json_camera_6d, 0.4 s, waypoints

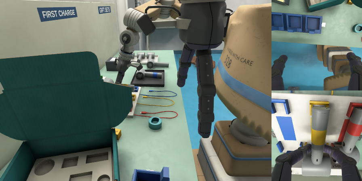R -86 -22 769, -26 83 49, -16 46 -87, 19, tips 0 -16 145, 0 19 146. L 95 14 277, 5 88 47, 4 -47 88, 126, tips 0 75 146, 0 -74 147. Base. Camera 419, -5 -88 -47
{"right": {"position": [-0.086, -0.022, 0.769], "rotation": [0.952, 0.305, -0.010, -0.158, 0.465, -0.871], "gripper": 0.019, "thumb": [0.000, -0.016, 0.145], "index": [0.000, 0.019, 0.146]}, "left": {"position": [0.095, 0.014, 0.277], "rotation": [-0.998, 0.027, 0.061, 0.041, -0.468, 0.883], "gripper": 0.126, "thumb": [0.000, 0.075, 0.146], "index": [0.000, -0.074, 0.147]}, "base": [0.000, 0.000, 0.000]}

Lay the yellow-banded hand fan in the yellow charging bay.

{"right": {"position": [-0.086, -0.017, 0.773], "rotation": [0.952, 0.307, -0.005, -0.154, 0.465, -0.872], "gripper": 0.004, "thumb": [0.000, 0.014, 0.127], "index": [0.000, -0.027, 0.115]}, "left": {"position": [0.095, 0.014, 0.277], "rotation": [-0.998, 0.026, 0.060, 0.041, -0.467, 0.883], "gripper": 0.126, "thumb": [0.000, 0.075, 0.146], "index": [0.000, -0.074, 0.147]}, "base": [0.000, 0.000, 0.000]}
